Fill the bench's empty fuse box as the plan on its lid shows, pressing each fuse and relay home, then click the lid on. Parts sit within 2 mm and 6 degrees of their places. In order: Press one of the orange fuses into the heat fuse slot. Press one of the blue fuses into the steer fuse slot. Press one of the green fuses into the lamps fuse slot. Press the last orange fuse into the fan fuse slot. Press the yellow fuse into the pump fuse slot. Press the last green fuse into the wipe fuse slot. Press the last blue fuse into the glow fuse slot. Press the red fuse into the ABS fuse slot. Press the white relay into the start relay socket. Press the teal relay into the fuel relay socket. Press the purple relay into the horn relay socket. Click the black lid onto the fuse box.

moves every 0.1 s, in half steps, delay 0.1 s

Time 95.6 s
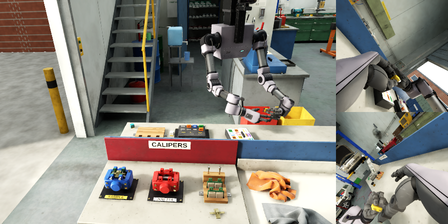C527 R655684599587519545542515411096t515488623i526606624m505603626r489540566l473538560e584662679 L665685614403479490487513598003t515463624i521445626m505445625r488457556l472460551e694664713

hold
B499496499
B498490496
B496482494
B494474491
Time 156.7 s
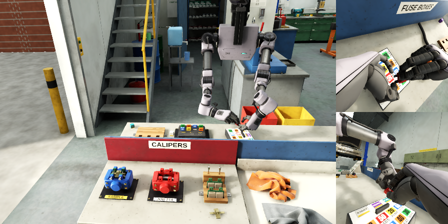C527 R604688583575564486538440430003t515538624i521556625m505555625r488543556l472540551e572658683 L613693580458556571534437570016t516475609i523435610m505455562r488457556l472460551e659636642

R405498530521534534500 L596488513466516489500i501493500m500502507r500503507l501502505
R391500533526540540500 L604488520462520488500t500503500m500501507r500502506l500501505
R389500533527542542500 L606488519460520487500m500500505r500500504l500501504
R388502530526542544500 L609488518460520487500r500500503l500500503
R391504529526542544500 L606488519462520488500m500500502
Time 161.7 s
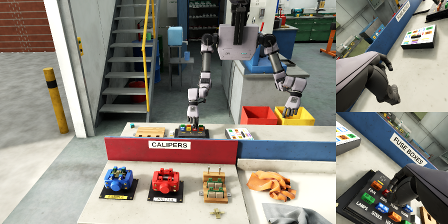C527 R541703599498600493496493400008t514535623i522559625m505558625r488543556l472540551e571667700 L687686589500600500561500579024t516481609i523427610m505457574r489460566l473462559e716663683

R451466505503506499500t501489501i501511500m500511500r500497507l501498506
R417488511505512498500t501489501i501511501m500511501r500499506l500498505
R390506514505514498500t500489500i501511500m500511500r500500504l500499504
R381514515505516498500t500488500i501511500m500511500
R383524515505516498500m500508500
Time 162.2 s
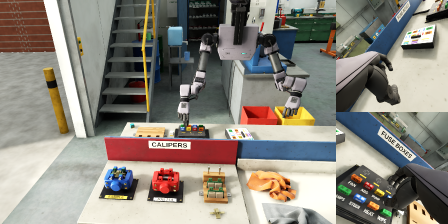C527 R523698601499600496487496401042t515519624i523576625m505576625r489540565l473537558e558665700 L687686589500600500561500579024t516481609i523427610m505457574r489460566l473462559e716663683

R392528514504514500500r500500501
R421526511502510501500
R450518507502508501500
R478510502
hold
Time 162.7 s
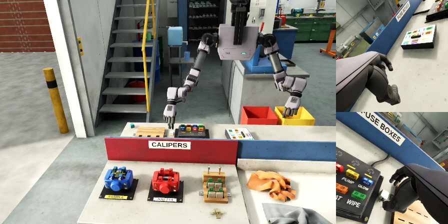C527 R502704604500600500477500403054t515512624i524581625m505582625r489540566l473537559e543660700 L687686589500600500561500579024t516481609i523427610m505457574r489460566l473462559e716663683

hold
hold
R500516500
R500534500500498500500
R500554500
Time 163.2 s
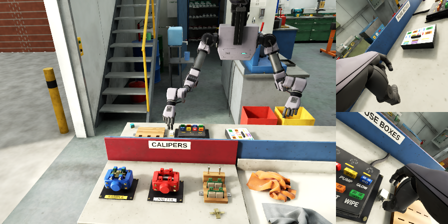C527 R501706604500600500477500403054t515512624i524581625m505582625r489540566l473537559e543659699 L687686589500600500561500579024t516481609i523427610m505457574r489460566l473462559e716663683

R500560500500498500500
R499550502
R499532502
R502516507
R503506514
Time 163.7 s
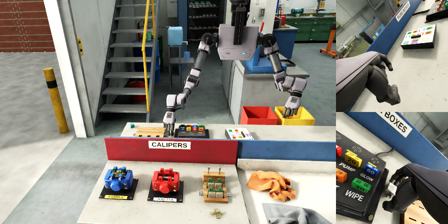C527 R501717604500600500479500402054t515512624i524581625m505582625r489540566l473537559e544660698 L687686589500600500561500579024t516481609i523427610m505457574r489460566l473462559e716663683

R503502527500496500500
R500500539500492500500
R497500548500492500500
R496500550500492500500
R497500548500490500500
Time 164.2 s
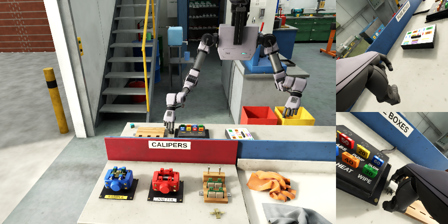C527 R502718613500600500483500401054t515512624i524582625m505582625r489540566l473537559e543662706 L687686589500600500561500579024t516481609i523427610m505457574r489460566l473462559e716663683

R497500548500490500500
R496500550500492500500
R497502548501492498500
R497500542501492498500
R497500535500492500500
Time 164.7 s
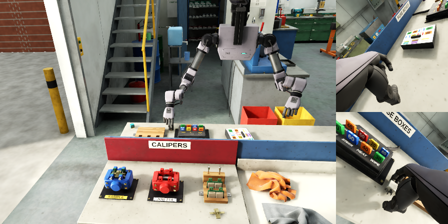C527 R501718625500600500491500400054t515512624i524582625m505582625r489540566l473537559e538663720 L687686589500600500561500579024t516481609i523427610m505457574r489460566l473462559e716663683

R498500527
R499500519
R499494504501498498500
R500486496
R498470493500500500500
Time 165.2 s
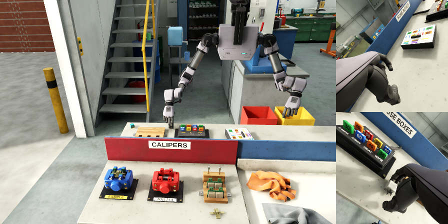C527 R500717630500600500495500400054t515512624i524582625m505582625r489540566l473537559e534662727 L687686589500600500561500579024t516481609i523427610m505457574r489460566l473462559e716663683

R500456496
R500446500
R501444503
R500458506
R500474506
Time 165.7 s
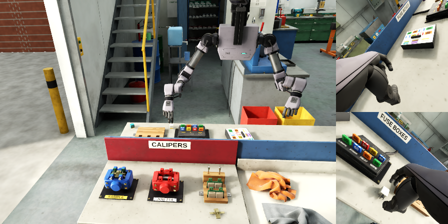C527 R500705629500600500494500400054t515512624i524582625m505582625r489540566l473537559e530659729 L687686589500600500561500579024t516481609i523427610m505457574r489460566l473462559e716663683

R500488504
hold
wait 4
Rt500499500i500501500m500499500
Rt500494501i501507501m500489495
Rt500486501i501515501m500470479
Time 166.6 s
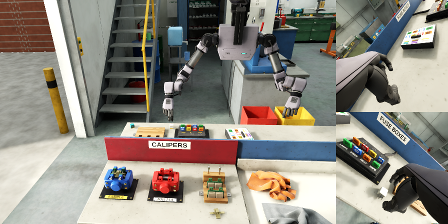C527 R500703630500600500494500400055t515512624i524582625m505581625r489540566l473537559e528658730 L687686589500600500561500579024t516481609i523427610m505457574r489460566l473462559e716663683

Rt500480499i502520499m500465461
Rt500482498i501516498m500476457
Rm500491475
Rm500498491
Rm500500495
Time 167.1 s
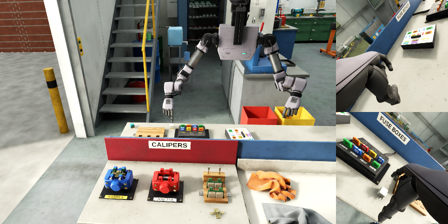C527 R500703630500600500494500400071t515488623i526605624m505543579r489540566l473537559e528658730 L687686589500600500561500579024t516481609i523427610m505457574r489460566l473462559e716663683

hold
Lt500500501i500499502m500500501
Lt500504507i500493509m500499512
Lt499515514i501481515m500488533
Lt499526513i502475512m500458547
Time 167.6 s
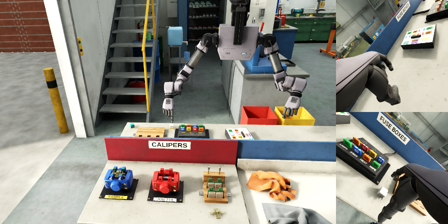C527 R500703630500600500494500400072t515488623i526605624m505544574r489540566l473537559e528658730 L687686589500600500561500579029t515483613i524421617m505457582r489460566l473462559e716663683

Lt500525507i502480505m500445538
Li501490500m500455518
Lt501507499i501495499m500472502
hold
Lm500494499
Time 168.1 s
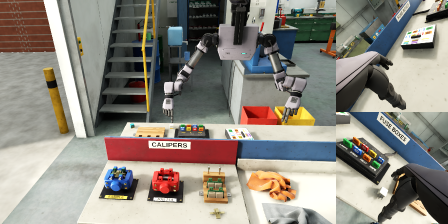C527 R500703630500600500494500400072t515488623i526605624m505544574r489540566l473537559e528658730 L687686589500600500561500579096t515511623i526396625m505397626r489460566l473462559e716663683

Lt500501500
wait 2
R500500500500514500500t500503501i499493501
R501502498500530500500t500507501i499489501
R503504497500550500500t500510501i499488501
R501504496500564500500t500511500i499490498
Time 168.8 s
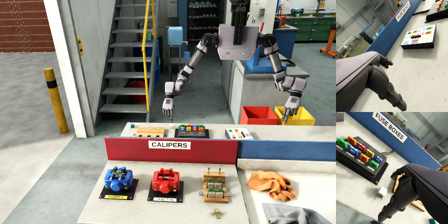C527 R500703630500600500485500401065t515491624i525598626m505544574r489540566l473537559e531660730 L687686589500600500561500579096t515512623i526395625m505394626r489460566l473462559e716663683

R501504496500572500500t500510498i499490493
R501506496500574500500t500510494i499490489
R503506497502574501500t500510489i499490486
R501504496501572503500t500510486i499491491
R501504496501574503500t501510490i500496496
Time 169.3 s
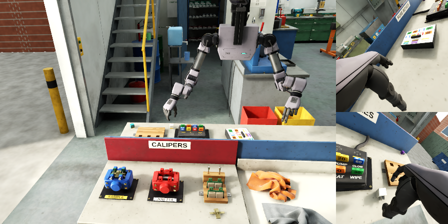C527 R501704629501600500431500428038t515509619i524580614m505544574r489540566l473537559e546667723 L687686589500600500561500579096t515512623i526395625m505394626r489460566l473462559e716663683

R501506496502574501500t500504495i499496499
R501506496502572501500t500504499
R501504496500574500500t500502499i500496499
R501504496500570500500t500503500i500499500
R501504496502564501500
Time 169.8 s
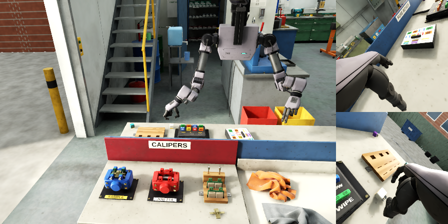C527 R501705629501600499401500484025t515518609i523573610m505544574r489540566l473537559e557667708 L687686589500600500561500579096t515512623i526395625m505394626r489460566l473462559e716663683

R501502498502548501500t500501500i500501500
R501500498502532501500
R500502500502516501500
hold
hold
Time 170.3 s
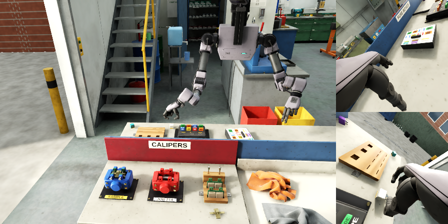C527 R501706628500600500402500522023t516520608i523573609m505544574r489540566l473537559e559664697 L687686589500600500561500579096t515512623i526395625m505394626r489460566l473462559e716663683

hold
R500514500500502500500
R498528499498504499500
R499540502498506499500
R499544502
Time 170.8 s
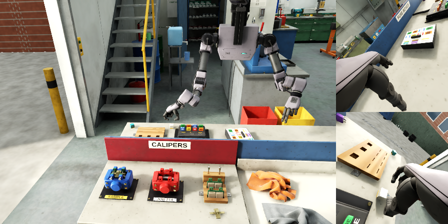C527 R501709628500600500403500524023t516520608i523573609m505544574r489540566l473537559e559664697 L687686589500600500561500579096t515512623i526395625m505394626r489460566l473462559e716663683

R500546500500502500500
R500544500500502500500
R500534500
R500522500
R500510500
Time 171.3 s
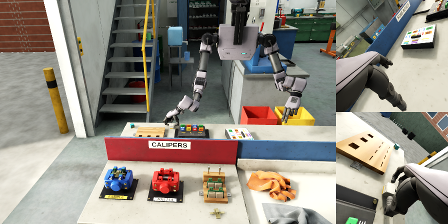C527 R501720628500600500404500526023t516520608i523573609m505544574r489540566l473537559e560664696 L687686589500600500561500579096t515512623i526395625m505394626r489460566l473462559e716663683

R500504500
hold
hold
Rt500502500i500499500 L488494498500502504500t500498501i500502501m500502500
Rt500505500i500495500 L474486494501504509500t500495502i499505501m500505500
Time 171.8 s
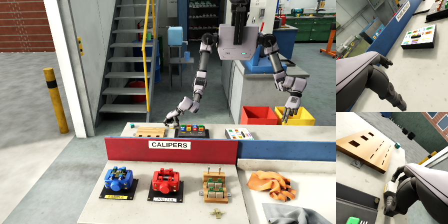C527 R501721628500600500404500526023t516520608i523573609m505544574r489540566l473537559e560664696 L687686589500600500561500579096t515512623i526395625m505394626r489460566l473462559e716663683

L457478490503506514500t500492501i499508501m500508500
Ri500495500 L444472489504508517500t500490501i499509500m500510500
Rt500502500i500495500 L439468487504510519500t500489501i499510500m500511500
Ri500495500 L437468487504510519500t500491500i499510500m500511500
Rt500502500i500495500 L439468487504510519500i499510500m500511500
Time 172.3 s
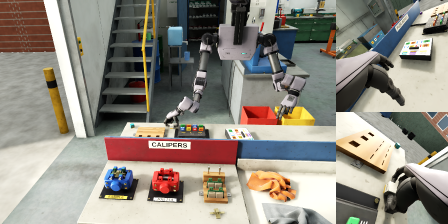C527 R501721628500600500403500526015t516525608i523567609m505544574r489540566l473537559e560664696 L676680587488599503566506575080t515501626i525407626m505405626r489460566l473462559e710664677

R500496500t500500499i500499499 L437468487503510520500t499498498i499510500m500511500
R500484500t501504498i500496497m500500498r500500498l500501499 L439468487503510520500t499496500i499510500m500511500
R503468499501498498500t501508497i500493496m500500497r500500497l500500497 L439468487503508520500t500492500i499510500m500510500
R512454492500494494500t501509497i500492496m500500497 L439470487503508520500t500490500i500505500m500505500
R528446483498486489500t500510498i499490497m500500497r500500497l500500498 L437470487504510519500t500490500i500503500m500504500
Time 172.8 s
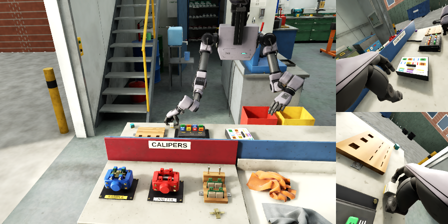C527 R501718628501600500403501526013t516526608i522564609m505544572r489540564l473538558e560664696 L659672584472596507570515570054t515492625i523423626m505423626r489460566l473462559e700662669

R560442465494474476500t501509498m500500497r500500497l500500498 L437468487504510519500t500500499i500502500m500501500
R587438452494462466500i499490496m500500497l500500498 L439468487503508520500t500497499i500504499m500504499
R600434444494456459500t502510497m500500497r500500497l500500498 L439470487503508520500t500499500i500501500m500501500
R602434440493454457500 L439470487503510520500t500495500i500499500
R600434440493454457500m500500497r500501497l500501498 L439470487502510518500i500501500m500501500
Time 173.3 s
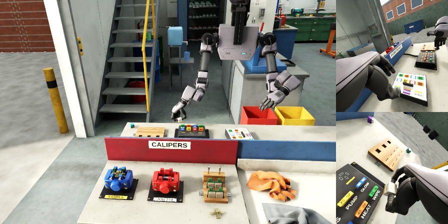C527 R519703619523597499403523501012t515526608i522564610m505544568r489540560l473538554e564664694 L642664581457589513572526564042t515484624i523428625m505428625r489460566l473462559e690660662

R600434440493454457500 L439470487502508518500t501490499i500504499m500504499r500499498l500500498
R605432437493452457500m500500497r500501498l500501498 L437470487503508520500t500498500i500499500m500499500r500500501l500501500
R605434437491452456500 L437470485503510520500r500500501l500500501
R607434438491452456500 L437470487503510520500
R604436439493454457500m500501499r500501499l500501499 L437468487504510519500
